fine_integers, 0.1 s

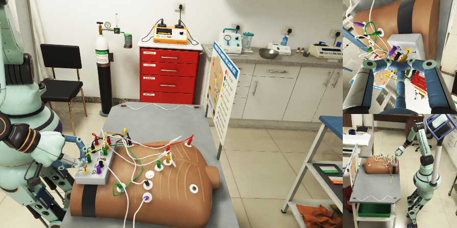R 318 -311 156, 65 35 -68, -60 78 -17, 0, tips 0 -8 133, 6 3 131, -6 7 134. Base. Camera 538 -828 631, 5 86 -50, 100 -2 6
31846,-31085,15644,-8320,21610,1351,39,0,-845,13299,614,313,13082,-629,677,13389,0,0,0

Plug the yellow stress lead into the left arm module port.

31790,-31168,15243,-8331,21616,1380,0,0,58,12612,-283,-186,12392,572,-321,12294,3,14,5
